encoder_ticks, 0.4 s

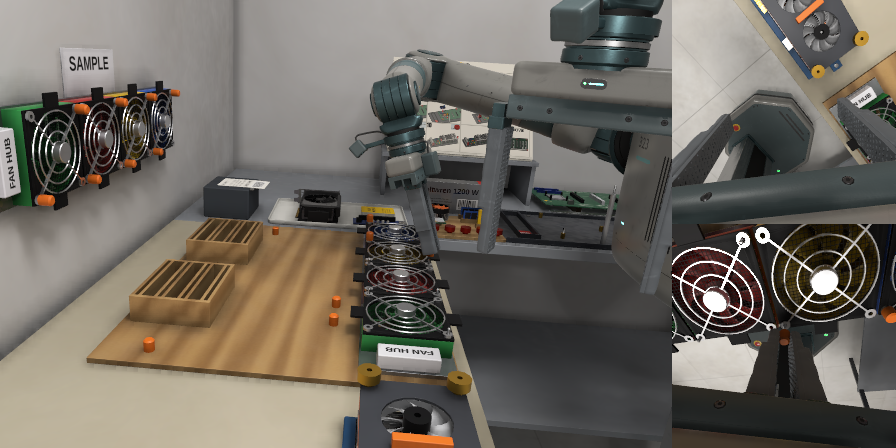R joints 103 35 -99 119 -62 80 -81, 429 -98 81, -32 12 -94, -34 -94 0, 13. L joints 137 65 -105 134 -57 97 -51, 369 318 225, 0 0 -100, 87 -49 0, 128. Torso joints 547. Base. Camera 555 778 385, 5 -95 -30, -100 -7 6
3216,2443,923,3397,1342,2956,1132,13,3608,2793,851,3577,1398,3148,1465,128,547,0,0,2048

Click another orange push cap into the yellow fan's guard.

3202,2442,916,3399,1326,2947,1133,0,3608,2793,851,3577,1398,3148,1465,128,547,0,0,2048
